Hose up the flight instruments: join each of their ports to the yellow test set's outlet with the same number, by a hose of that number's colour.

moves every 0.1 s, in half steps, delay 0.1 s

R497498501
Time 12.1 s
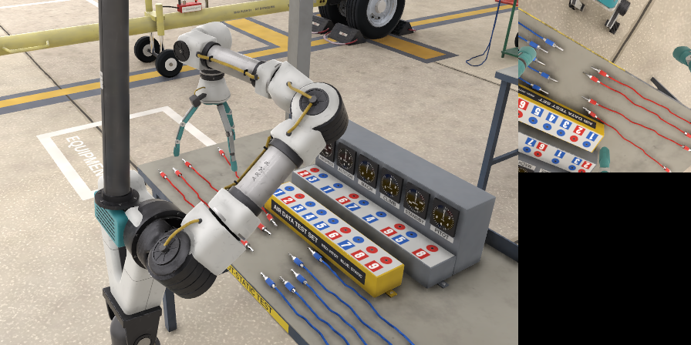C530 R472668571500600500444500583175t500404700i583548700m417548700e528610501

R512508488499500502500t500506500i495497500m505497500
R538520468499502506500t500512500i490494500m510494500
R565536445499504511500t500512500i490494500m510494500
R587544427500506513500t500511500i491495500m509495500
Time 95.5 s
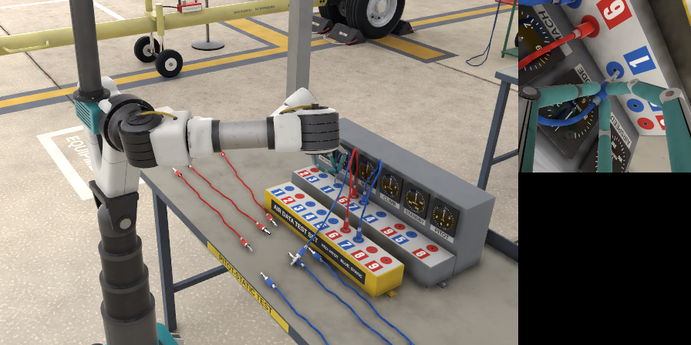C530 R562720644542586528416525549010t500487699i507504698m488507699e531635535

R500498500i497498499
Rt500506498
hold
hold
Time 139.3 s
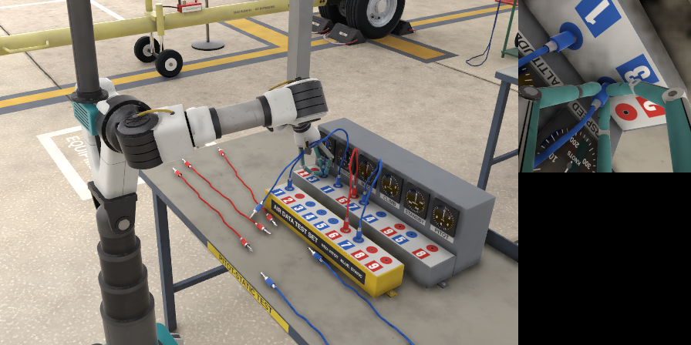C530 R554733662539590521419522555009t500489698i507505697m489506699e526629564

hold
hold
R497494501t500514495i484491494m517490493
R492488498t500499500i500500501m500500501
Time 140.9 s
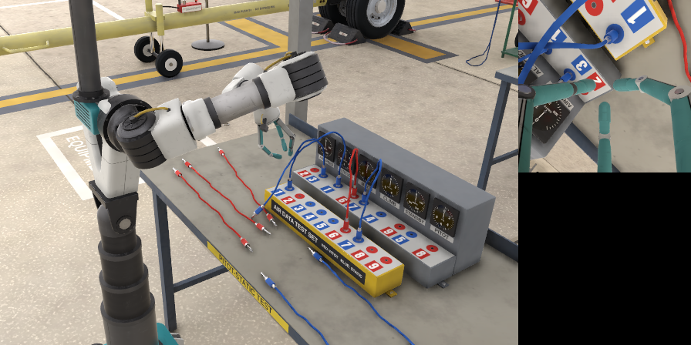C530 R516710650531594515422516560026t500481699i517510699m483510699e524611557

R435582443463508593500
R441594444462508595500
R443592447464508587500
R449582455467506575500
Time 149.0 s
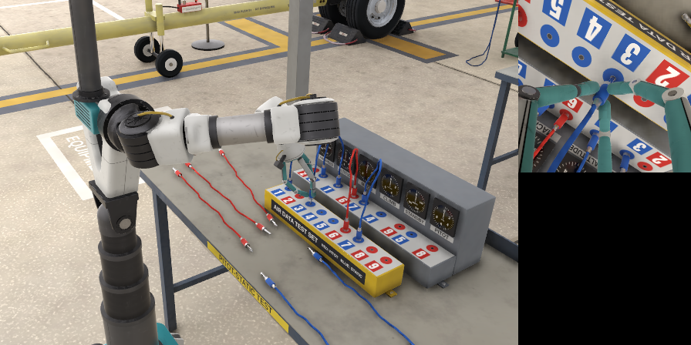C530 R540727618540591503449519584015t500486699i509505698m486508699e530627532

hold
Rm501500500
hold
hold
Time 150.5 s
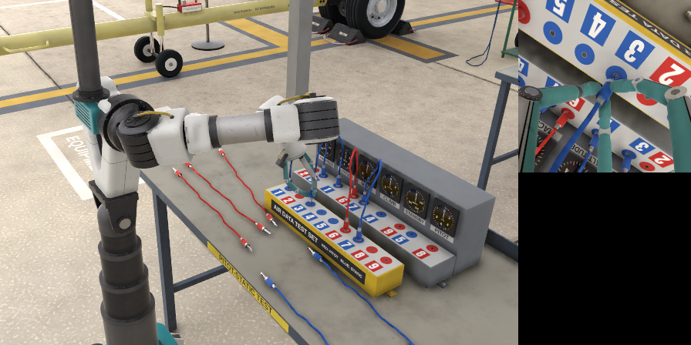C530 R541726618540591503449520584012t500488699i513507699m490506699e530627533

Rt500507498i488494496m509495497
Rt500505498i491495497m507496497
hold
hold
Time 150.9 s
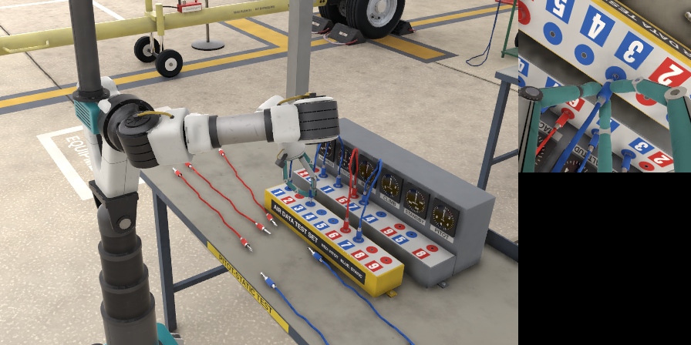C530 R541726618541591503449520584012t500489699i513507699m490506699e530627533

R496500498t500510496i485491494m513493495
R496502498t500515494i479488491m519490492
R496508498i478488491m519489492
R498512499
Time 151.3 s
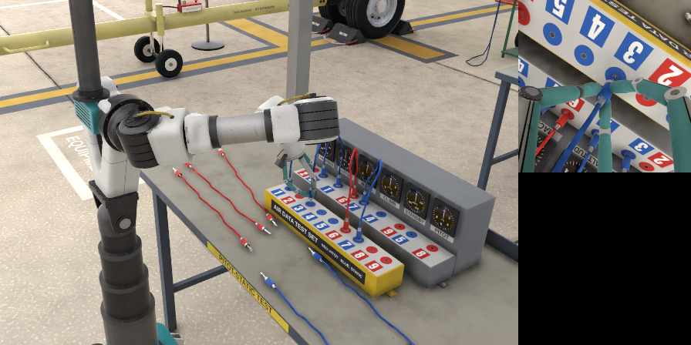C530 R541726618541591503449520584011t500490698i512507699m490506699e530627533

R500516500i479487491m520489491
R500520500t500516494i477486490m523488490
R500522500t500519493i475484488m526487488
R500518500t500521491i472483486m529486486
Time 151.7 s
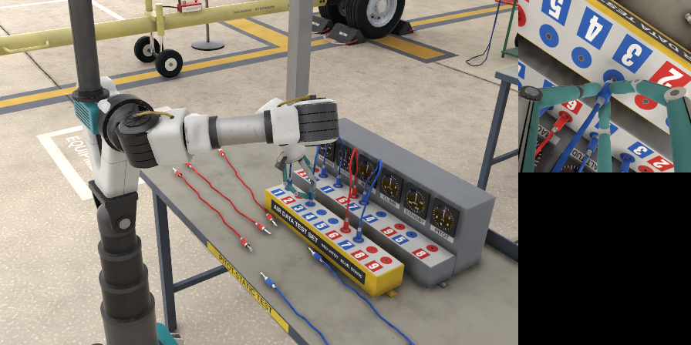C530 R541729618541591503449520584011t500489698i511507698m490506699e530628533

Ri473483487
hold
Rt500521492
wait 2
R503518499t500524490i470481485m533485484
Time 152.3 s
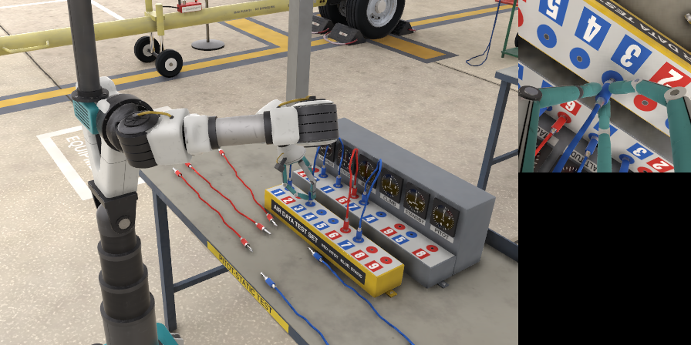C530 R540729618541591503449520584010t500489698i511506698m490505699e530629533

R503526499i469481484m534484483
R503532499e501510507
R503540499t500525490i469482485m533482483e504514506
R504542500e501518507
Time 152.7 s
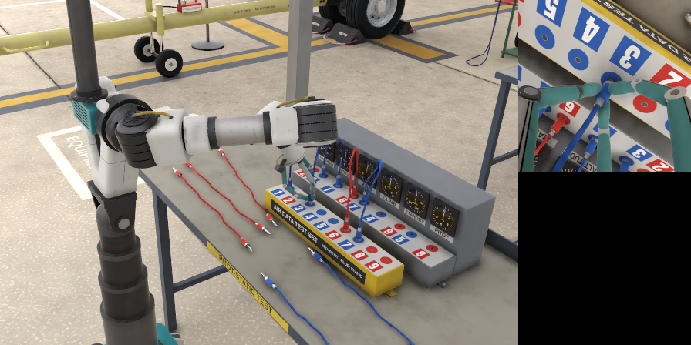C530 R540731618541591503449520584010t500489698i510506697m490505699e530630533

R503534499
R503532499
hold
R505514498
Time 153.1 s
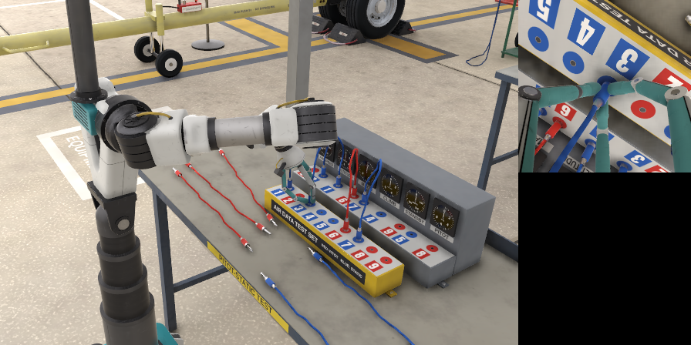C530 R540733618541591503449520584010t500488698i509505696m489503698e530631534

R504504497
R503502499
R503502499
hold
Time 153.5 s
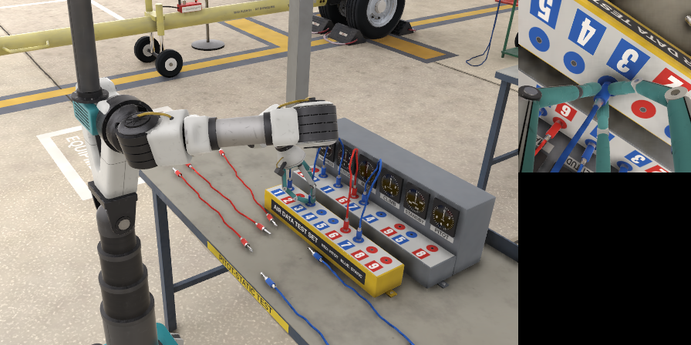C530 R540733618540591503449520584010t500489698i510506696m489504698e530631534

hold
R500500500t500519492i477486490m526487488
R497494501t500507498i492495498m509495497
R490486502499500502500t500499500i501500500m499500500
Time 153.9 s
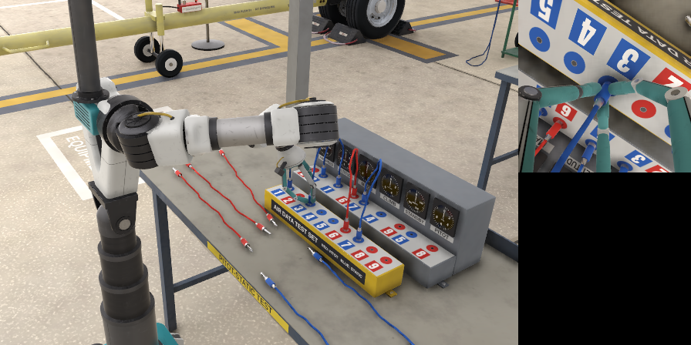C530 R540733618540592503449520584010t500489698i510506697m489504699e530630534

R479476501498500504500t500499500m499500500
R456466498499500506500t500498500i502501500m499500500
R429462498499500511500t500499499i502502500m499501499
R403464510498500513500t500498499i502502500
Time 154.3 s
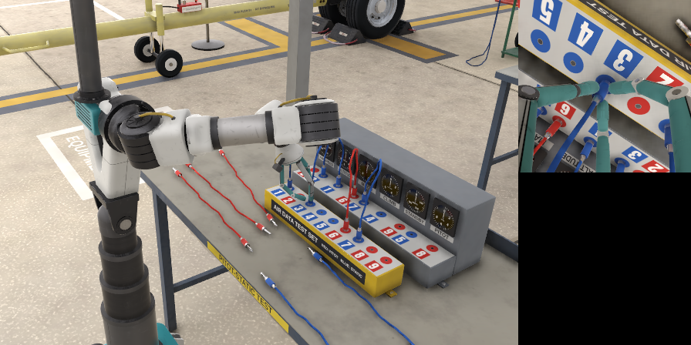C530 R535729618537593503448518584016t500486698i512507697m486506699e530628534

R390472528501504516500t500497500i502501500m497502499e498478535
R395482564520518523500t500496501i503501501m497503500e500500536
R406490594540536531500i503501502m498503501e505524518
R420496621552550539500t500498501i503502502e507548512
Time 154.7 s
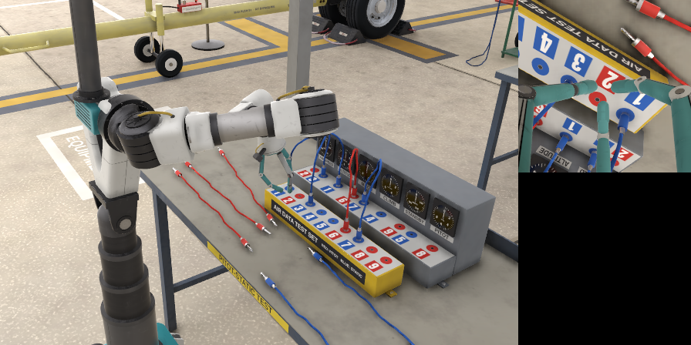C530 R519725624529596506451509587022t500482698i514508697m483508699e530626539

R427498634555554543500m500501501
R430500642551552545500t500499501i501501501m500501500
R430498646548550548500e503570535
R428498645546548552500e500576536
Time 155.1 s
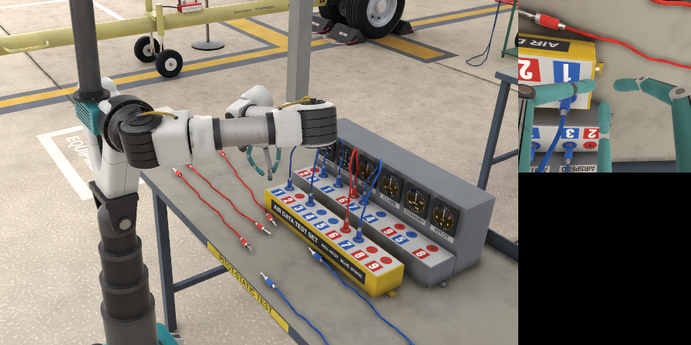C530 R507725647511595529481474595026t500481700i517510699m483510699e531634543

R427500647542548554500e497582543
R428502645540546558500e491592545
R428506645535544560500
R430512642532540558500
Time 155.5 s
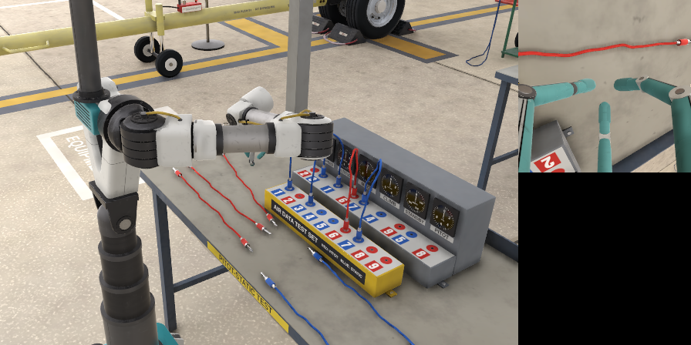C530 R494725673494587549519453586027t500480700i517510700m483510699e530647551

R432522638528536556500
R434536633523530552500e462610564
R440548626519524547500e454604566
R441560618515518541500e447596570
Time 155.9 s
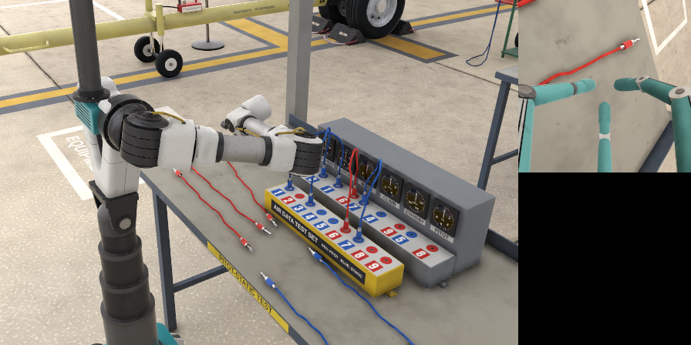C530 R483728697479574564550452572027t500480700i517510700m483510699e526664562

R445566611514516534500e441592569
R450568600511512528500
R458558584509510522500
R472538556
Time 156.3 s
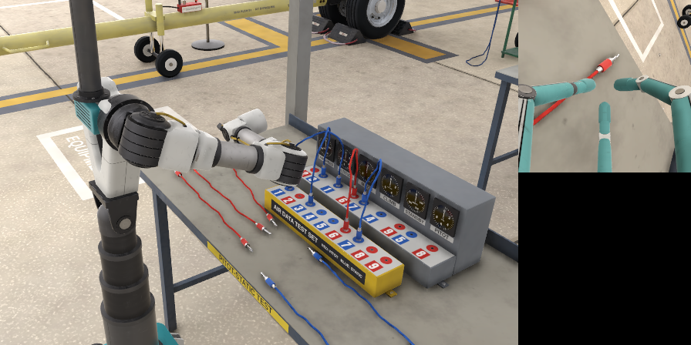C530 R474738716471564571565459564027t500480700i517510700m483510699e517678574

R484520528504504506500
hold
R497500501
hold
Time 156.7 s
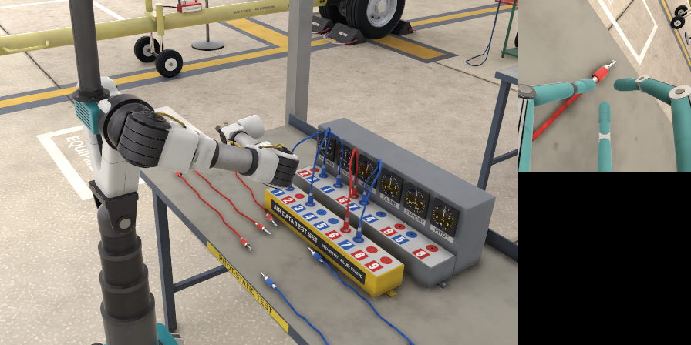C530 R471742721470562573568461562027t500480700i517510700m483510699e512684579

hold
R483512521
R469524540500502500500
R461534552
R464538549502502501500
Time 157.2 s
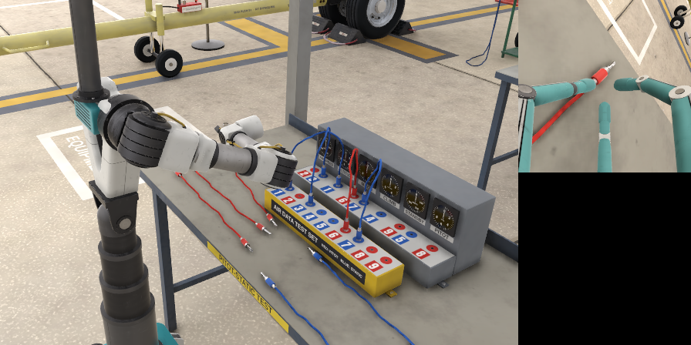C530 R470743723470562573568461562027t500480700i517510700m483510699e510685582

R476538535
R485536522
R493524510500500500500
hold
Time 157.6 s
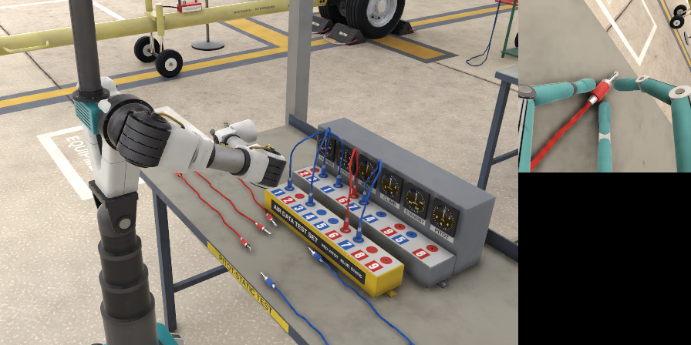C530 R466750730470561573569461561027t500480700i517510700m483510699e503689588

Rt500498500
hold
Rt500496501
Rm498499501
Rt500502501i496497500m503497501
Rt500503501
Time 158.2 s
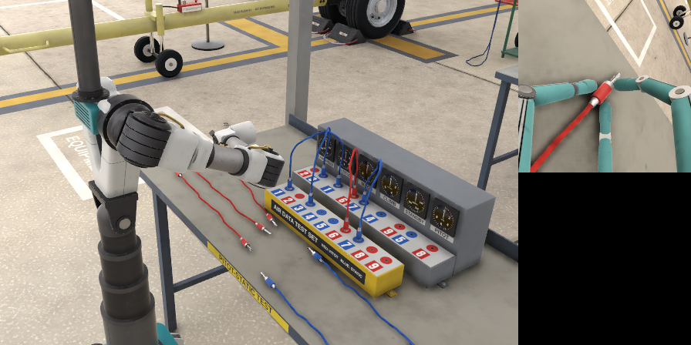C530 R465751731470561574569461561025t500482699i517510700m484510699e502689589

Rt500504501i496497500m504497500
Rt500504501i495497500m505496500
Rt500499500m500499500
Ri495497500
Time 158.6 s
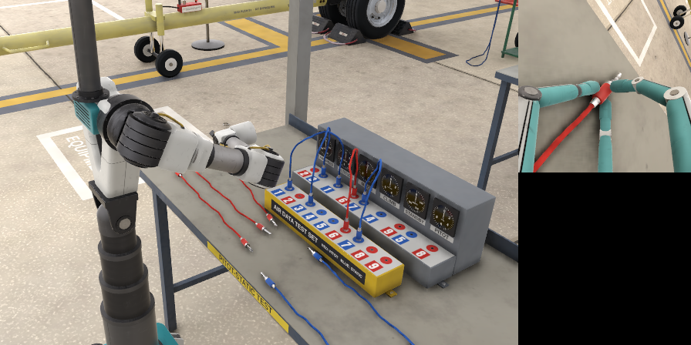C530 R465751731470561573569461561016t500487700i512507700m487509700e502689589

Rt500505498i496498498m506495497
Rt500509497i492496496m511492495
Rt500510497i492496496m512491495
hold
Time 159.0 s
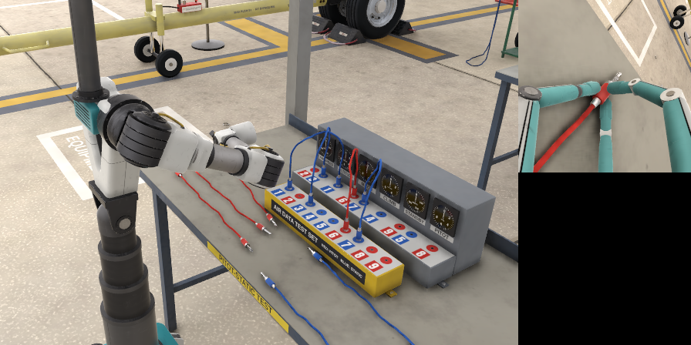C530 R465751731470561573569461561012t500488699i509505699m488509700e502689589

Rt500508498i491495497
Rm510490496
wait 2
R494460495e515480496
R488416488e529464490
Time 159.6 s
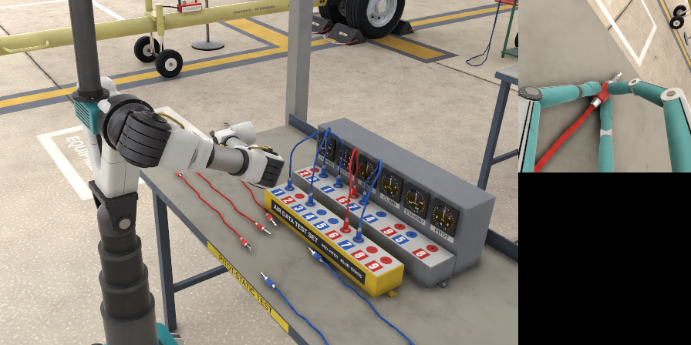C530 R465751731470561573569461561011t500488699i509505699m489509700e502689589

R478368476501500498500t500507498i496498498m509491496e543450481
R467346463502498496500t500506498i498500499m507492497
R455340451503494495500
R449338446503492490500
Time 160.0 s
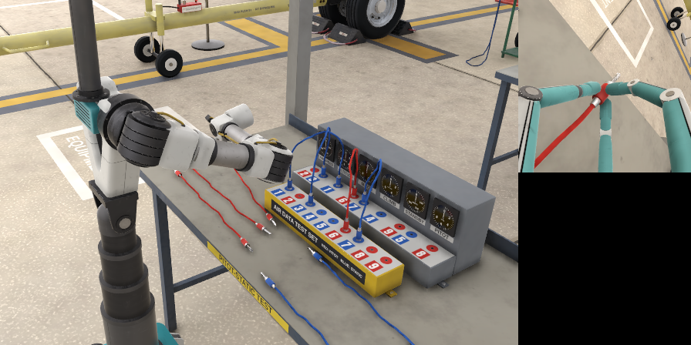C530 R461728726470561574568459561011t500488699i507504698m488508700e510681585

R446340442504488487500e544424484
R444342441506486483500t500507498i497498499m509491496e541412489
R447342440508482479500t500508498i496498499m510490496
R444344441509480478500t500507498i497498499m509491496
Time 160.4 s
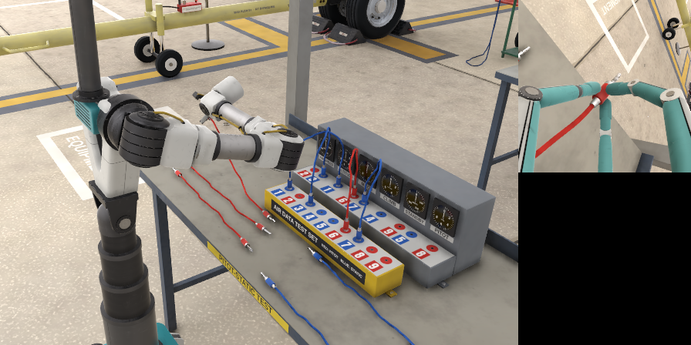C530 R454705717471561574561453564011t500488699i507504698m488508700e515672583

R445344439511478474500i498499499m508492496
R443344440512476472500e519384498
R443344438511472470500i498499500e516370495
R443342438512472466500m508491497e512364490
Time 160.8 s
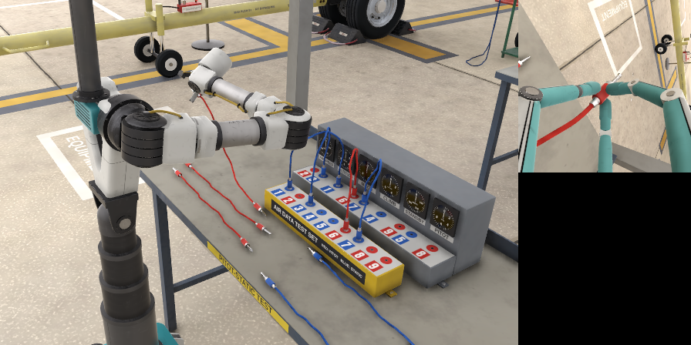C530 R445679708471561574545441567011t500488699i507504698m488508700e519655582

R444344437513470464500e504364488
R448346434515466461500e499366479
R464358424520458452500e503376457
R485382412524452443500e511396432
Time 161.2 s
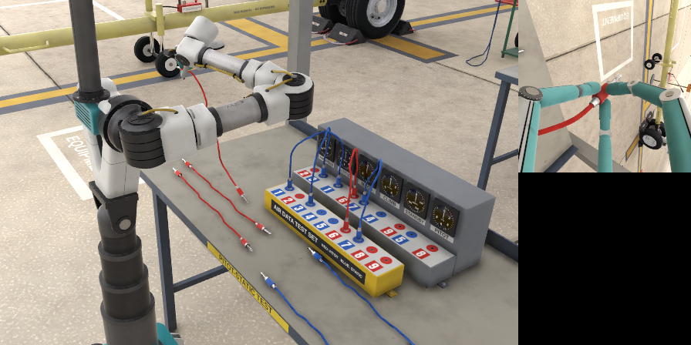C530 R437654697470561573519429567011t500488699i507504699m488508700e520633581

R529452410523450440500e531448402
R569524414520452441500e545504382
R596580427514458444500m510491495e544538384
R605608436507464445500i499499500m509492496e538548392
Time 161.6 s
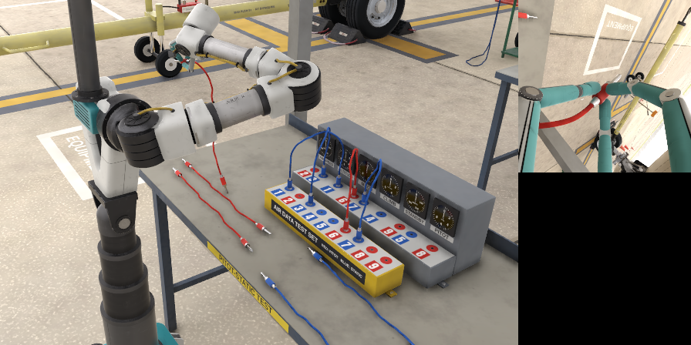C530 R442647682471562573476421557011t500488699i507504699m487508700e524621567

R604616444498470445500e527538409
R602620448493474443500e517520421
R600620451486478442500
R600620451483480440500
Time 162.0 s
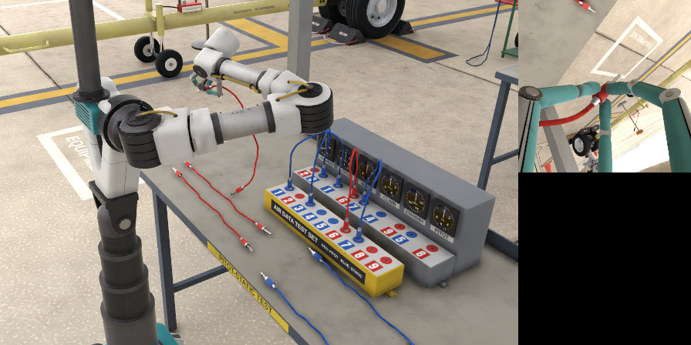C530 R461667672479569569444434550011t500488699i508504699m488508700e529628551

R600616451477484442500i498499499m509491496
R599616453473486442500i499499499
R602616457470488443500t500508498i498499499
R605616463468492444500t499509497i497498499m510490495e497502514
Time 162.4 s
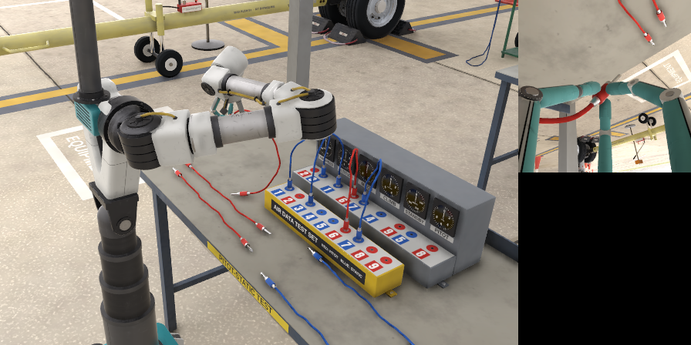C530 R479687663497581558422462550011t500488699i508504698m488508700e530629545

R614612476467496446500i496498499m511490495e497502528
R622602493466500447500e494502548
R629588519468504453500e489502566
R634574544472508457500
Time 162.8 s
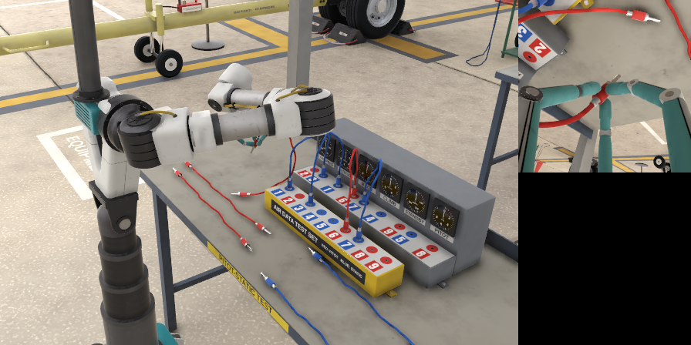C530 R500706659522588542414497551010t500488699i507504699m488508700e529630549

R639556567478510464500
R640540578481508471500
R639530571486506479500e484514564
R633528555492504485500e489514539
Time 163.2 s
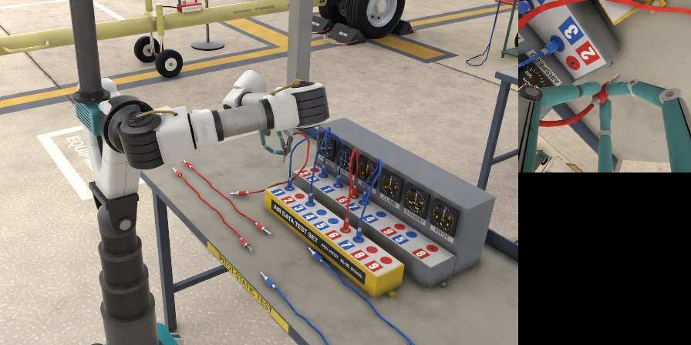C530 R525716668540587528418520554010t500488699i507504699m488508700e527631563

R619524526
R599520498500502496500t499509497i498499499m511489495
R564510487
Rt500507498i496498498m508494497
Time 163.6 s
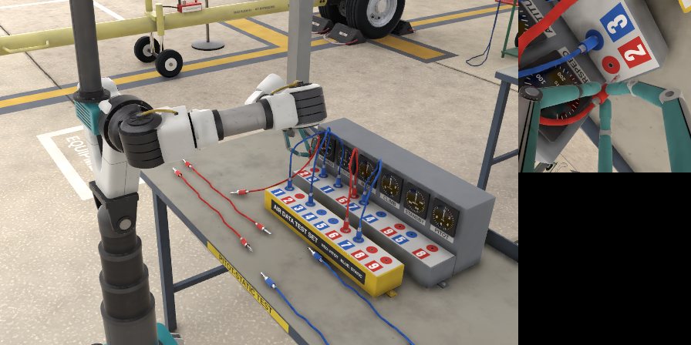C530 R544720672544586525420525555010t500488699i507504699m488508700e526633567

R506500496
hold
hold
hold
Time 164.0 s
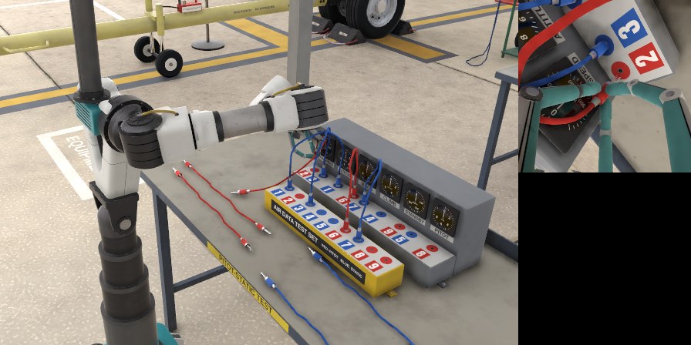C530 R547721671545586525420525555010t500488699i507504698m488509700e527634565

R495508502498500490500
R493516501497498483500
R492516503497498483500
hold
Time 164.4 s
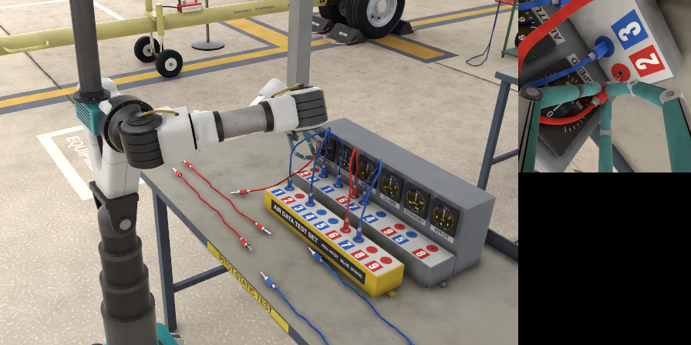C530 R547722671549584525422530554010t500488699i507504698m488509700e527635566

hold
R498498499
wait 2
R498504499
R498510499
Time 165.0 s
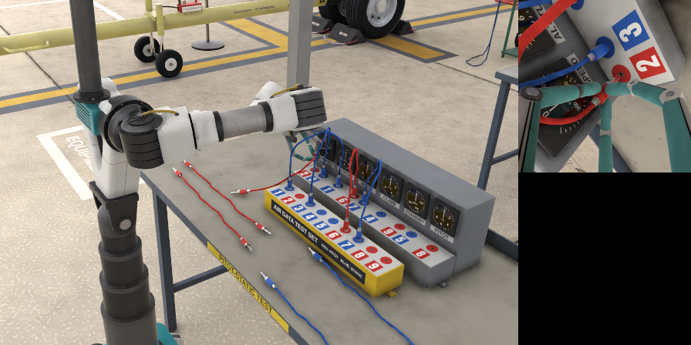C530 R547723671551582524422533554010t500488699i507504698m488509700e526636567

R496516498
R496516500
hold
R497504501
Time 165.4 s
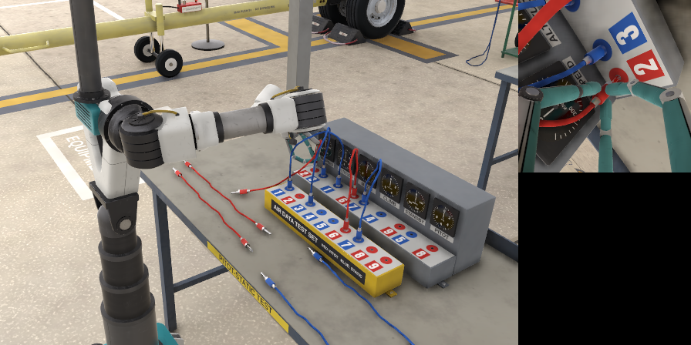C530 R547725670551582524422533554010t500488699i507504698m488509700e526637567

hold
hold
hold
Rt500506498
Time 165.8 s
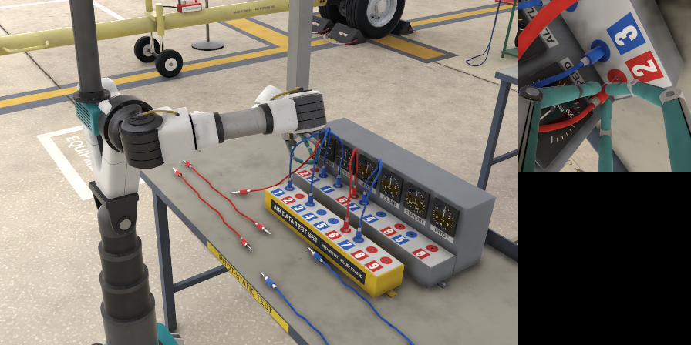C530 R547726671551582524422533554010t500488699i507504698m488509700e526638567

R499498502499500502500t500503499i499500500m505495498
R503496504498498508500t500499500i504503501m501498499
R506494505496498516500t500496500i507504502m498499500
R510492507496496522500t500496500i507504502
